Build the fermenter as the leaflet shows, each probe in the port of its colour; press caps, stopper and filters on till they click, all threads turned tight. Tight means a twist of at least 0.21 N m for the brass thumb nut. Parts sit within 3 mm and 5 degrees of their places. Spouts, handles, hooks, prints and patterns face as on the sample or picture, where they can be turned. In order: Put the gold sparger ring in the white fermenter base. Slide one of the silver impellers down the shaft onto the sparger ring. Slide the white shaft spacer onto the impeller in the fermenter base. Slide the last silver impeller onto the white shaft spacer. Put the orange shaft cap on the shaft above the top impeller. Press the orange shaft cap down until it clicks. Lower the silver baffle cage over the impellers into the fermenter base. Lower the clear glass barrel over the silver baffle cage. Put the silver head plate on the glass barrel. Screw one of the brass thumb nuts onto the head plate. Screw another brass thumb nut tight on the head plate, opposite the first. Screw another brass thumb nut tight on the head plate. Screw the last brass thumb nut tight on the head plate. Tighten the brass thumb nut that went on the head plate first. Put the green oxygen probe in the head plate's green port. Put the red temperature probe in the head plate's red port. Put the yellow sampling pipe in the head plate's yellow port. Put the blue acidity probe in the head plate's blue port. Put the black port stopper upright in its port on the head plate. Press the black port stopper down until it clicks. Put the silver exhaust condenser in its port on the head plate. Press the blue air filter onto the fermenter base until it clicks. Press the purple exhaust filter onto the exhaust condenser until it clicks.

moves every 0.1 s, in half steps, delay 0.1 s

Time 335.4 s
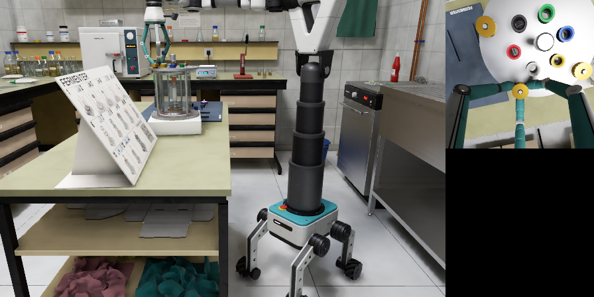C518 R441516589500600500429500429021t500484699i516509699m486509699e474449672

R503496497500576500500
R504496499500604500500
R504496499501626501500
R504496499501638501500e500496503
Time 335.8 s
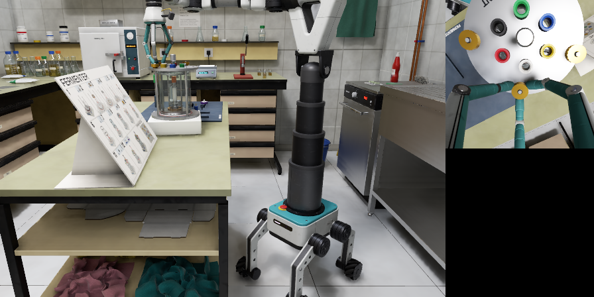C518 R441516589500600500409500458021t500483699i516509699m485508699e474449671

R501496499501644501500
R501496499500646500500
R501496499499648501500
R501496499499648501500
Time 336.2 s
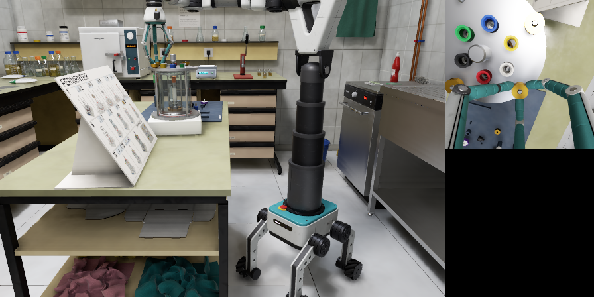C518 R441516589500600501406500535021t500483699i515509699m485508699e473449671

R503496500500648500500
R503496500500648500500
R503496500500648500500e500498503
R503496500500648500500
